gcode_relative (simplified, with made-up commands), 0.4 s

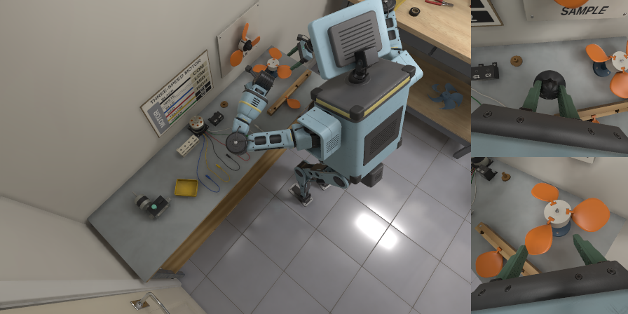R 507 -65 125, 37 54 -76, 84 -55 2, 87. L 481 245 178, 51 -9 -86, -17 -99 0, 32. Base. Camera -204 843 1406, 32 -22 -92, -62 -78 -3

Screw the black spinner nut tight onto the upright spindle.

T1 G91 G1 X21.2 Y-55.4 Z8.8 A3.6 B-1.3 C9.6 S87.3
T2 G91 G1 X12.0 Y-68.2 Z-4.9 A1.4 B7.7 C-5.2 S0.0
